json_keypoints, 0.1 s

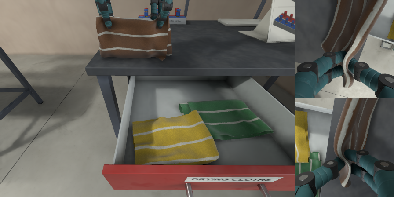R 593 -33 970, 0 10 -99, 97 24 2, 0, tips 0 -7 146, 12 7 148, -12 12 145. L 599 113 969, 4 -9 -99, -97 -25 -1, 0, tips 0 10 145, 12 -4 147, -12 -7 144. Base. Head 0 42. Camera 192 0 1041, 74 0 -67, 0 -100 0
{"right": {"points": [593.3, -45.5, 1089.4, 583.7, -35.8, 969.7, 603.1, -31.0, 970.2], "thumb": [0.0, -6.9, 145.7], "index": [11.5, 7.3, 147.6], "middle": [-11.5, 11.9, 145.1]}, "left": {"points": [594.0, 124.3, 1088.1, 588.8, 110.5, 968.6, 608.2, 115.5, 968.8], "thumb": [0.0, 10.4, 145.2], "index": [11.5, -3.8, 147.1], "middle": [-11.5, -6.9, 144.1]}, "base": [0.0, 0.0, 0.000], "head": [0.000, 0.734]}

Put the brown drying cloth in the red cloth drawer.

{"right": {"points": [588.4, -48.4, 1111.4, 578.7, -38.8, 991.8, 598.1, -34.0, 992.2], "thumb": [0.0, 21.4, 127.1], "index": [11.5, -18.7, 133.7], "middle": [-11.5, -6.7, 136.2]}, "left": {"points": [588.3, 122.2, 1110.1, 582.8, 108.5, 990.6, 602.2, 113.5, 990.8], "thumb": [0.0, -17.7, 128.4], "index": [11.5, 19.5, 133.5], "middle": [-11.5, 9.1, 136.0]}, "base": [0.0, -0.2, 0.000], "head": [0.000, 0.732]}
